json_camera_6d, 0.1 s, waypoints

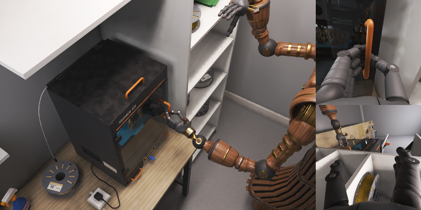R 322 -375 1411, -60 80 -10, -32 -34 -88, 126, tips 0 -75 145, 23 74 147, 0 74 147, -23 74 147. L 59 41 1654, -68 -65 34, 73 -54 41, 0, tips 0 5 142, 23 -6 145, 0 -4 145, -23 2 142. Camera 1611, -3 -64 -77
{"right": {"position": [0.322, -0.375, 1.411], "rotation": [0.739, 0.496, -0.456, -0.316, -0.343, -0.885], "gripper": 0.126, "thumb": [0.000, -0.075, 0.145], "index": [0.023, 0.074, 0.147], "middle": [0.000, 0.074, 0.147], "ring": [-0.023, 0.074, 0.147]}, "left": {"position": [0.059, 0.041, 1.654], "rotation": [0.084, -0.531, -0.843, 0.729, -0.545, 0.415], "gripper": 0.000, "thumb": [0.000, 0.005, 0.142], "index": [0.023, -0.006, 0.145], "middle": [0.000, -0.004, 0.145], "ring": [-0.023, 0.002, 0.142]}}

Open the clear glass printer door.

{"right": {"position": [0.323, -0.374, 1.409], "rotation": [0.739, 0.497, -0.455, -0.316, -0.341, -0.885], "gripper": 0.126, "thumb": [0.000, -0.075, 0.145], "index": [0.023, 0.074, 0.147], "middle": [0.000, 0.074, 0.147], "ring": [-0.023, 0.074, 0.147]}, "left": {"position": [0.061, 0.046, 1.651], "rotation": [0.085, -0.532, -0.842, 0.728, -0.544, 0.417], "gripper": 0.000, "thumb": [0.000, -0.018, 0.127], "index": [0.023, 0.010, 0.137], "middle": [0.000, 0.008, 0.138], "ring": [-0.023, 0.007, 0.139]}}
